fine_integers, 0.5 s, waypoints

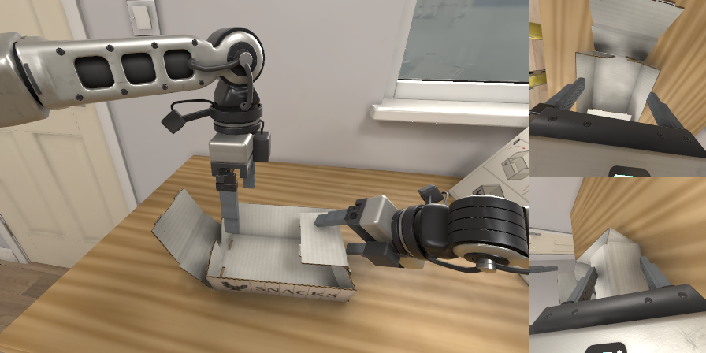R 471 -114 839, 60 53 -60, -5 -72 -69, 75. L 463 53 914, 1 0 -100, 99 -10 1, 110. Base. Camera 130 3 1142, 88 3 -48, 4 -100 0
47120,-11412,83888,-22899,3694,-7443,7538,46257,5283,91442,23282,21023,52,11000,0,0,0

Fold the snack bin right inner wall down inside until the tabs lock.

47058,-11692,83132,-23206,3718,-7358,7339,46682,9895,87061,23222,21147,6,11000,-8,4,1
